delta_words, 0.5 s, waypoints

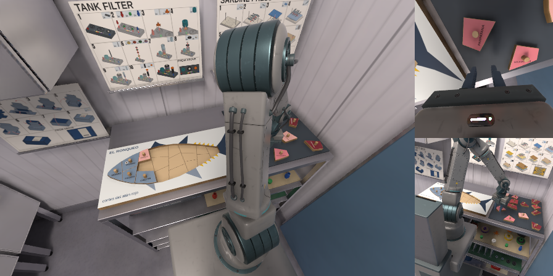R 238 577 436, 0 100 0, 100 0 0, 33. Base. Head -17 49. Camera 641, 0 75 66, 100 0 0

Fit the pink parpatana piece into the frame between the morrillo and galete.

R left 10 up 1 away 78 ccw 5 B500500500
